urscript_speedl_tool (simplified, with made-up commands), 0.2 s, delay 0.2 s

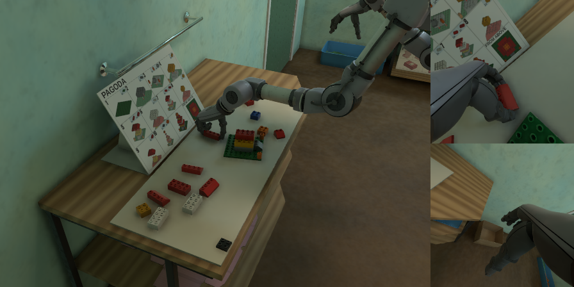R 544 590 1589, 6 100 8, -77 -1 63, 96, tips 15 -12 123, 26 105 124, 5 106 125, -16 106 122, -40 102 103. L -12 798 1160, 0 100 0, 86 0 -51, 59, tips 15 -6 125, 23 -80 125, 5 -80 125, -11 -40 65, -27 -38 58. Base. Camera 1583, 0 59 81, 100 0 0

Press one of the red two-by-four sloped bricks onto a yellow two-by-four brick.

right: speedl(in_tool([0.000, 0.000, 0.000, 0.00, 0.00, 0.00]), a=5)
right: rq_move(0)
right: set_thumb([0.000, 0.000, 0.000])
right: set_index([0.000, 0.000, 0.000])
right: set_middle([0.000, 0.000, 0.000])
right: set_ring([0.000, 0.000, 0.000])
right: set_little([0.000, 0.000, 0.000])
left: speedl(in_tool([0.001, 0.000, -0.052, 0.00, 0.00, 0.00]), a=5)
left: rq_move(141)
left: set_thumb([0.001, -0.006, -0.003])
left: set_index([0.000, 0.008, -0.003])
left: set_middle([0.000, 0.008, -0.003])
left: set_ring([0.000, 0.000, -0.006])
left: set_little([0.000, 0.000, -0.006])
set_base([0.000, 0.000, 0.00])
